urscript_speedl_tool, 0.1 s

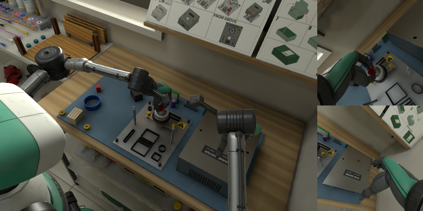R 222 553 367, 1 100 -1, 65 0 76, 96, tips 15 -12 123, 21 106 124, 4 106 125, -13 107 122, -28 104 102. L 36 687 606, 0 100 -1, -66 -1 -75, 18, tips 15 -28 124, 23 -61 125, 6 -61 125, -10 -43 56, -22 -42 51. Base. Camera 811, 3 75 66, 100 -4 0

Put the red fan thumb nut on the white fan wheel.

speedl(in_tool([0.000, 0.000, 0.000, 0.00, 0.00, 0.00]), a=5) # right
rq_move(0) # right
set_thumb([0.000, 0.000, 0.000]) # right
set_index([0.000, 0.000, 0.000]) # right
set_middle([0.000, 0.000, 0.000]) # right
set_ring([0.000, 0.000, 0.000]) # right
set_little([0.000, 0.000, 0.000]) # right
speedl(in_tool([0.009, -0.014, 0.007, 0.00, 0.00, 0.00]), a=5) # left
rq_move(247) # left
set_thumb([0.000, 0.000, 0.000]) # left
set_index([0.000, 0.000, 0.000]) # left
set_middle([0.000, 0.000, 0.000]) # left
set_ring([0.000, 0.000, 0.000]) # left
set_little([0.000, 0.000, 0.000]) # left
set_base([0.000, 0.000, 0.00])
